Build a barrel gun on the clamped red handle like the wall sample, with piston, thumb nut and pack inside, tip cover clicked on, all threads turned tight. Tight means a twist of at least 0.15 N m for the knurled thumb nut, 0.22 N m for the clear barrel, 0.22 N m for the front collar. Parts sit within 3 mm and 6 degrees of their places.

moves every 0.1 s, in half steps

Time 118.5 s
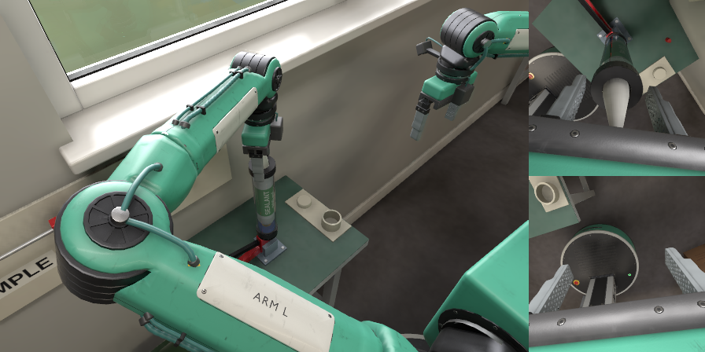C546 R589630408500600499583501556110e677592431 L491633383500600500504500600071e459572296

L501498499500382500500
L500500497500382500500e518470501
L500500497501390499500
L501498499501430499500
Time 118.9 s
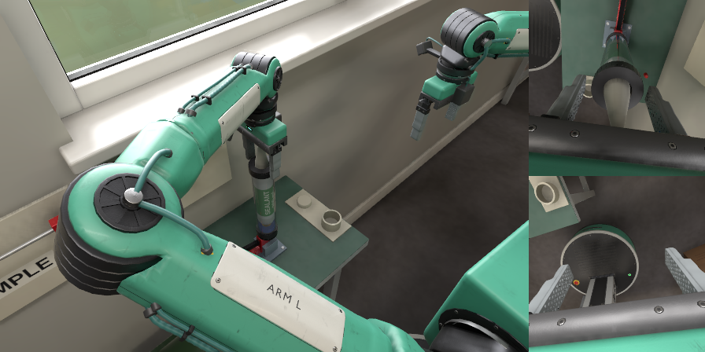C546 R589630408500600499583501556110e677592431 L491633383500600500430500572071e463566295

L501498499500474500500
L500500497500496500500
hold
L500498497500500500480
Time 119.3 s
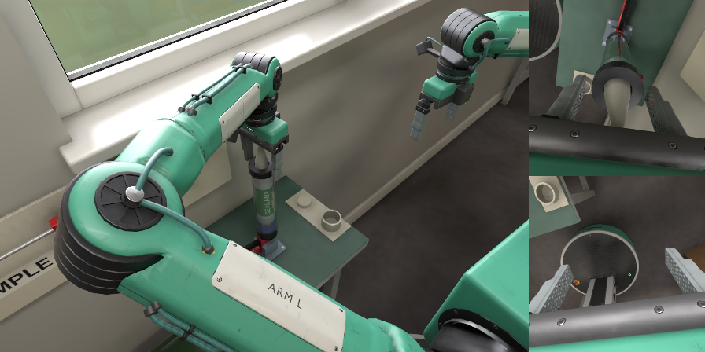C546 R589630408500600499583501556110e677592431 L491633383500600500427500568071e463565295

hold
hold
hold
L501500499500508500500
